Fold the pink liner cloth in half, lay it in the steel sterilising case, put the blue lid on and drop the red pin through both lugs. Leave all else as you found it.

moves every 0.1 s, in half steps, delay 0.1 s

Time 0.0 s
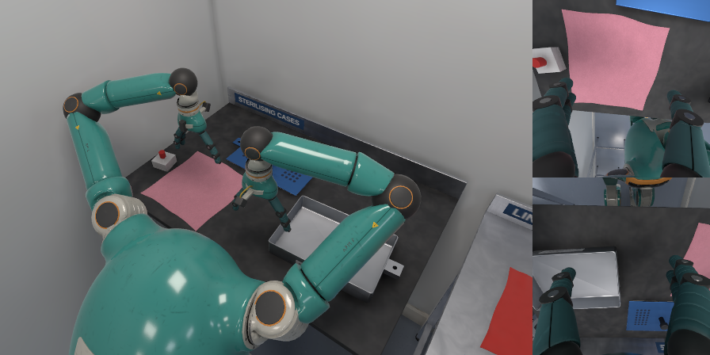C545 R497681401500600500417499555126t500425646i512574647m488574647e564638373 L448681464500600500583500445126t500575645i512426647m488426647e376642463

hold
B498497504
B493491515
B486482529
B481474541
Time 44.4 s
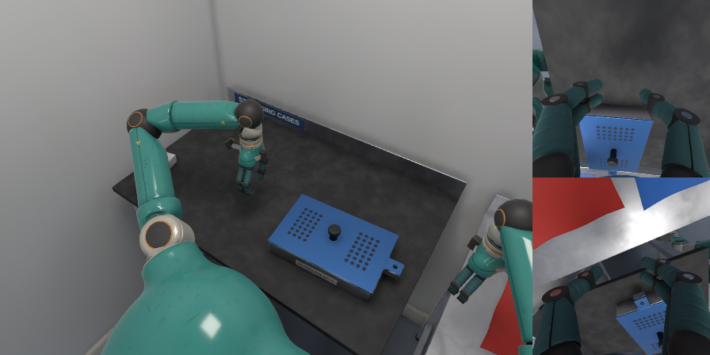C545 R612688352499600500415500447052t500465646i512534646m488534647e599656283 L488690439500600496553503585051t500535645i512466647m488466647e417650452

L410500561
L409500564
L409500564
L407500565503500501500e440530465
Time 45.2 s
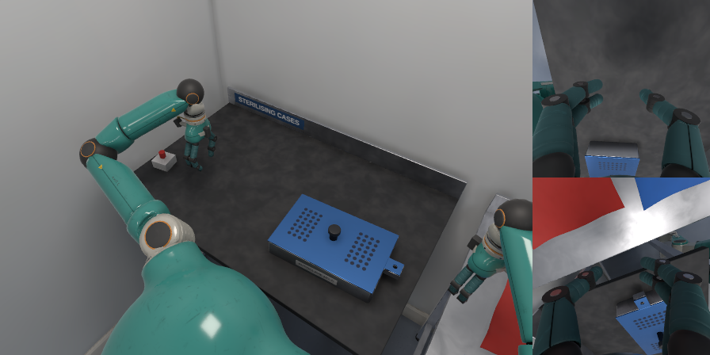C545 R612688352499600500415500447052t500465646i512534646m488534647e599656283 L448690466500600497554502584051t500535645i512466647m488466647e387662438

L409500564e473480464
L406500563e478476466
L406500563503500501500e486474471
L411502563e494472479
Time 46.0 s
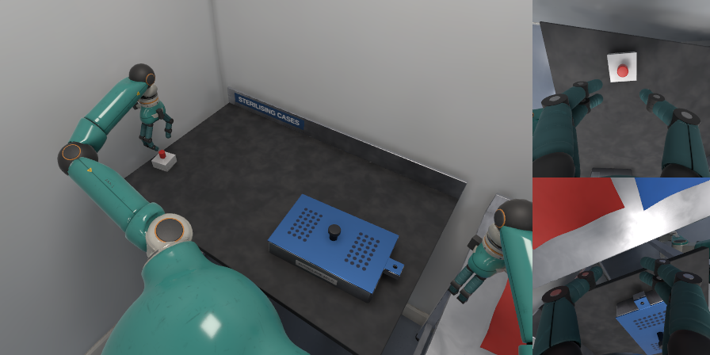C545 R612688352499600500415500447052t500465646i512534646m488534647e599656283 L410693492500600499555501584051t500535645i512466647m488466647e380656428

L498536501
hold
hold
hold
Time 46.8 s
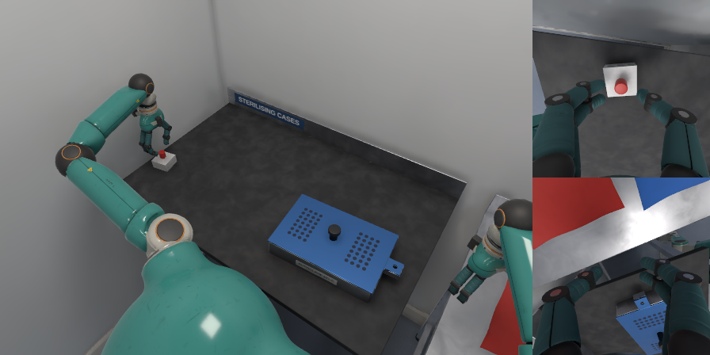C545 R612688352499600500415500447052t500465646i512534646m488534647e599656283 L409701494500600500555500584038t500528646i512473647m488472647e379656427

L502530499t500489500i500512500m500512500
L500524500t500492497i500506498m500506498
L500516500t500497500i500503500m500503500
L500510500t500495499i500504499m500504499
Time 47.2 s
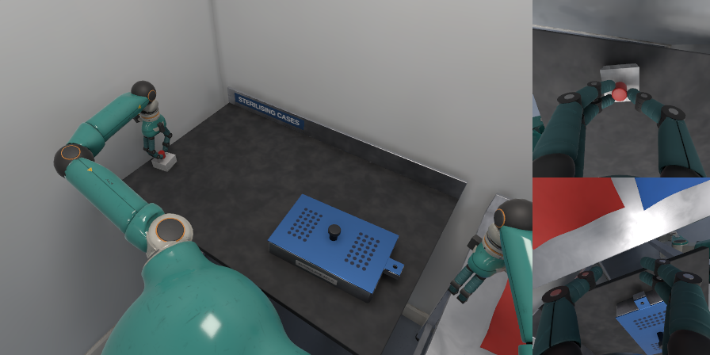C545 R612688352499600500415500447052t500465646i512534646m488534647e599656283 L409707493500600500555500584015t500516644i512484646m488484646e378656426

Lt500485494i500513496m500513496
L500502500t500475487i500521491m500521491
Lt500474485i500521490m500521490
Lt500476487i500520491m500519491
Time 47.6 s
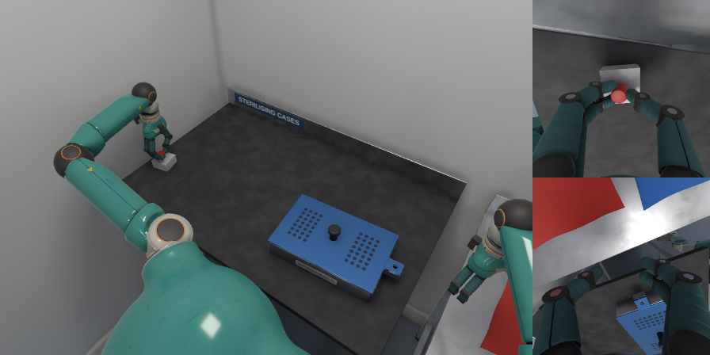C545 R612688352499600500415500447052t500465646i512534646m488534647e599656283 L409708493500600500555500584011t500514644i512486646m488486646e378656426

Lt500478489i500519492m500518492
Li500518492
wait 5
L500476500t500479490m500517493e499508503
L502448499
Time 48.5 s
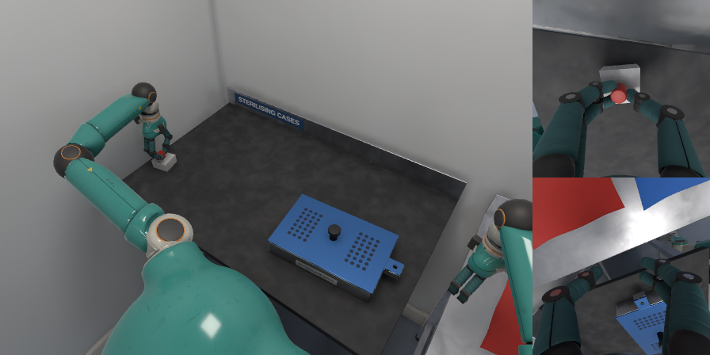C545 R612688352499600500415500447052t500465646i512534646m488534647e599656283 L409707493500600500555500584010t500514644i512486646m488486646e378656426

L511422495
L524416486
L552440465
L577472448499500498500t500480490i500517493
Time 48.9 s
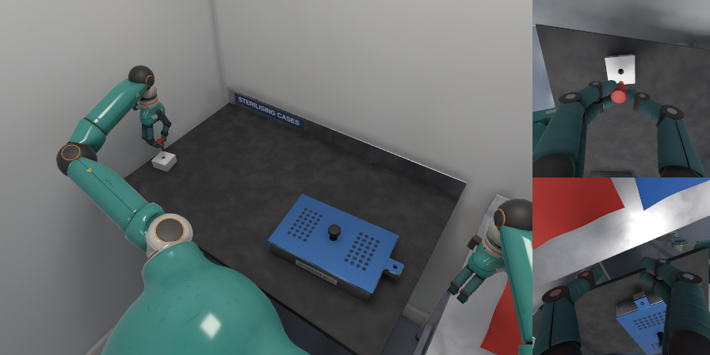C545 R612688352500600500415500447052t500465646i512534646m488534647e599656283 L412692491500600501555499584010t500514644i512486646m488486646e380655427

L588488440m500516493
L592492438
L592494438
L593494435
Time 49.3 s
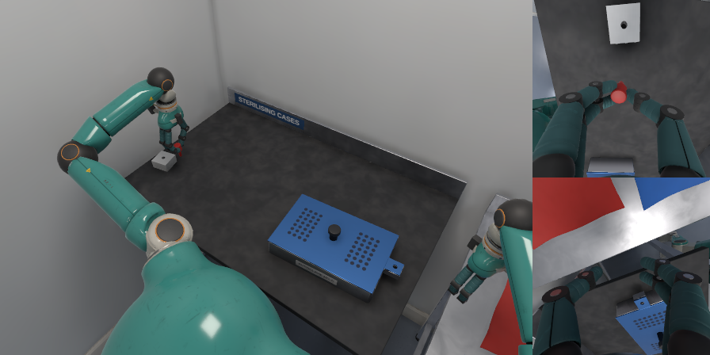C545 R612688352500600500415500447052t500465646i512534646m488534647e599656283 L431689478500600501555499584010t500514644i512486646m488486646e380654428

L591494436
L592494438
L590494439
L592494438
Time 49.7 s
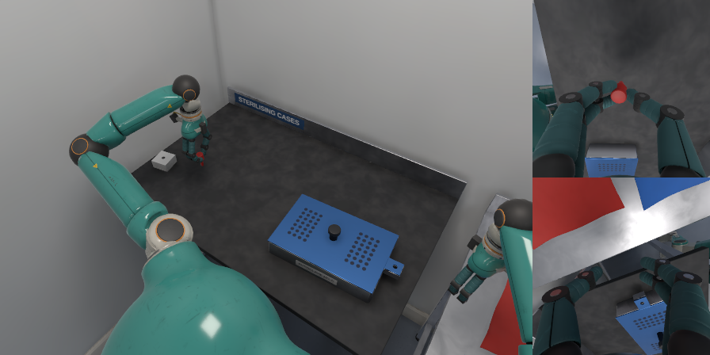C545 R612688352500600500415500447052t500465646i512534646m488534647e599656283 L451687465500600501555499584010t500514644i512486646m488486646e386654434

L590494439
L592494438
L591494436497500499500
L589494437e590506551
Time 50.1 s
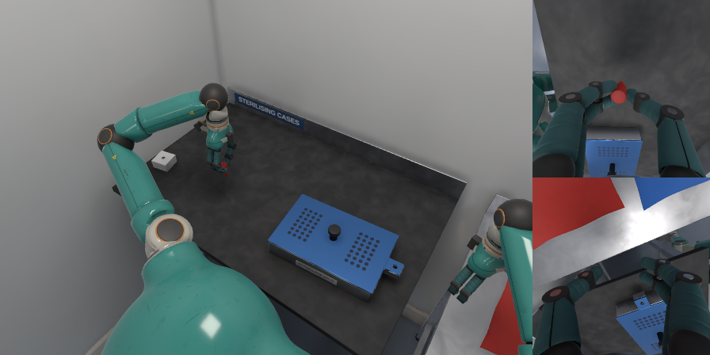C545 R612688352500600500415500447052t500465646i512534646m488534647e599656283 L470686451500600501555499584010t500514644i512486646m488486646e399656446

L590492439e598498543
L592492438e606496537
L591494436e610494528
L589494437e608486515
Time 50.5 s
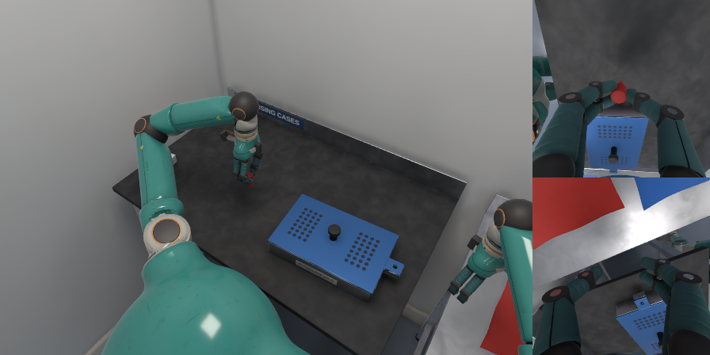C545 R612688352500600500415500447052t500465646i512534646m488534647e599656283 L490684438500600501555500584010t500514644i512486646m488486646e421656456

L592492438e601468501
L590494439e601468492
L590494439e596470486
L590494439e596468477
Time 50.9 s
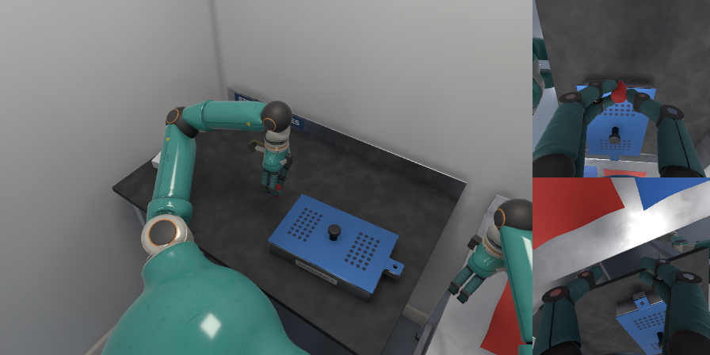C545 R612688352500600500415500447052t500465646i512534646m488534647e599656283 L509683425500600500555500584010t500514644i512486646m488486646e444651457

L590492439e595472470
L589494437e597480465
L589496437
L590498439
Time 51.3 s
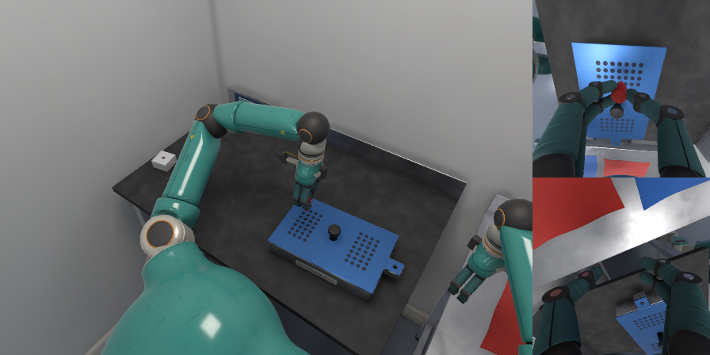C545 R612688352500600500415500447052t500465646i512534646m488534647e599656283 L528682412499600500555500584010t500514644i512486646m488486646e466645450

L592498438
L590500439
L590502439
L590506439
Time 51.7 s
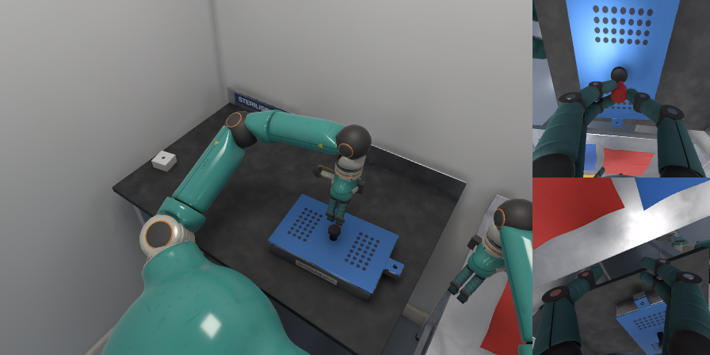C545 R612688352500600500415500447052t500465646i512534646m488534647e599656283 L548681398499600500555500584010t500514644i512486646m488486646e486644439

L588518440501500497500
L587528441
L584534444
L579534447
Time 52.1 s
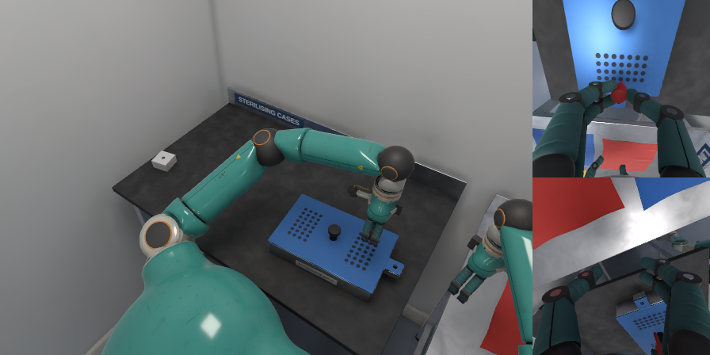C545 R612688352500600500415500447052t500465646i512534646m488534647e599656283 L567686385499600500555500584010t500514644i512486646m488486646e502645422

L567530455
L553522467
L529512481
hold
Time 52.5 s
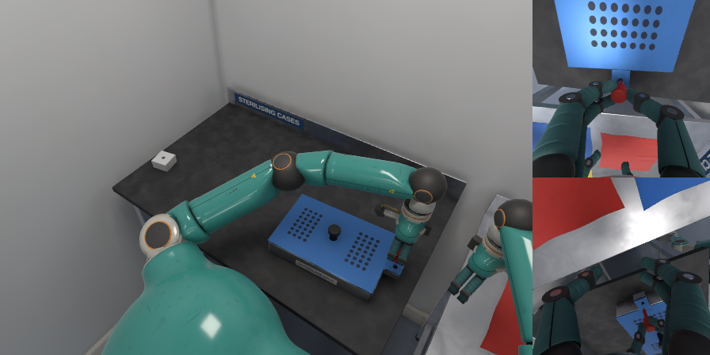C545 R612688352500600500415500447052t500465646i512534646m488534647e599656283 L580691376499600500555500584010t500514644i512486646m488486646e513649406

hold
hold
L501500502
L504504503499500503500
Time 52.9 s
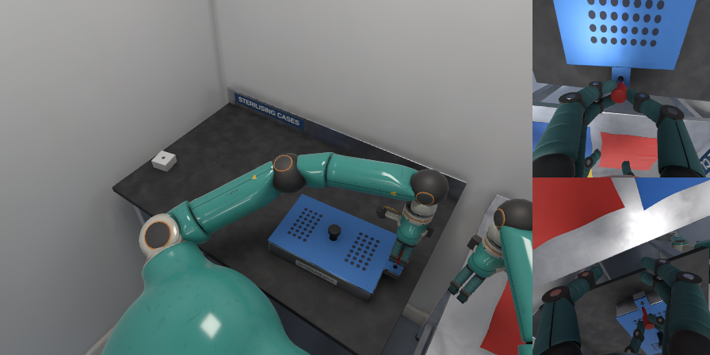C545 R612688352499600500415500447052t500465646i512534646m488534647e599656283 L580691376500600500555500584010t500514644i512486646m488486646e513650404

L504508503497500508500
L501512502496500511500
L501512502498500510500
L501512502500500509500
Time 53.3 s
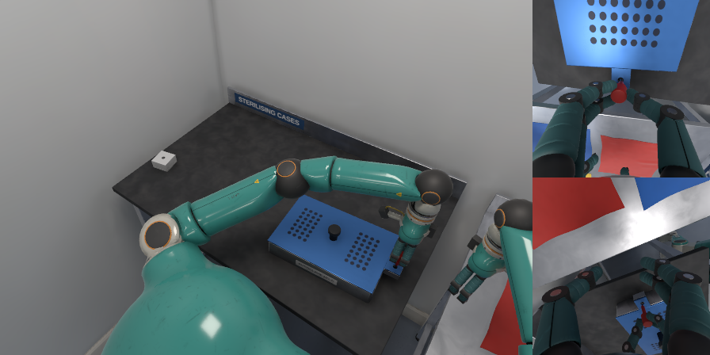C545 R612688352499600500415500447052t500465646i512534646m488534647e599656283 L581693377495600498555505584010t500514644i512486646m488486646e515651402

L503510501
L500510500
L500510500
L500510500
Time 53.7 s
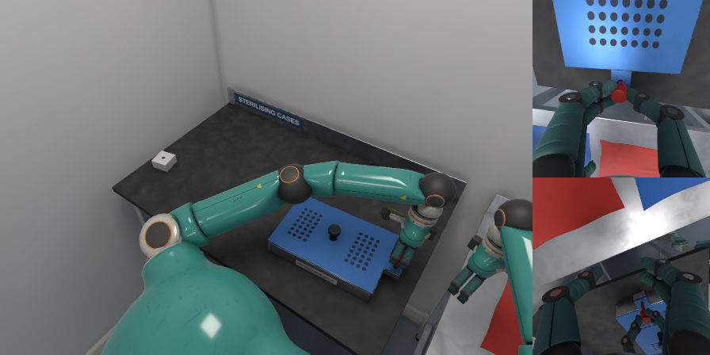C545 R612688352499600500415500447052t500465646i512534646m488534647e599656283 L581696377491600498555506584010t500514644i512486646m488486646e516653399

L500512500
L500512500
L500512500
L500510500
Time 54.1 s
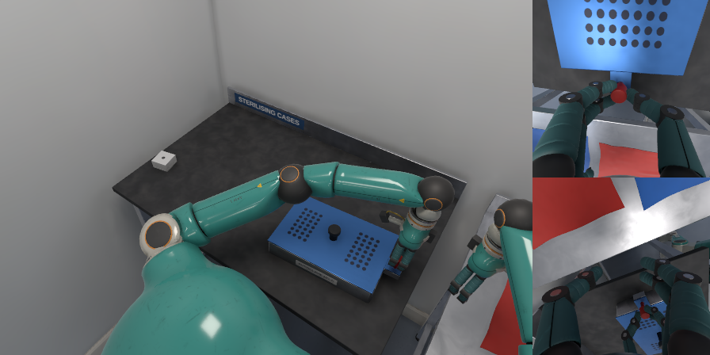C545 R612688352499600500415500447052t500465646i512534646m488534647e599656283 L581698377491600498555506584010t500514644i512486646m488486646e516654400

L500510500
L500512500498500501500
L500512500
L500512500
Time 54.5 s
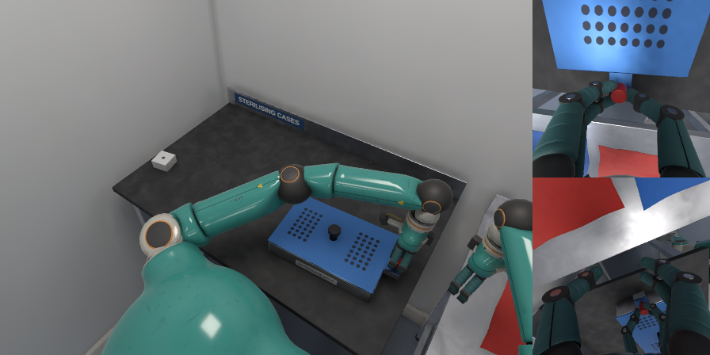C545 R612688352499600500415500447052t500465646i512534646m488534647e599656283 L581700377491600498554507584010t500514644i512486646m488486646e516656401

L500510500
L500506500
hold
hold
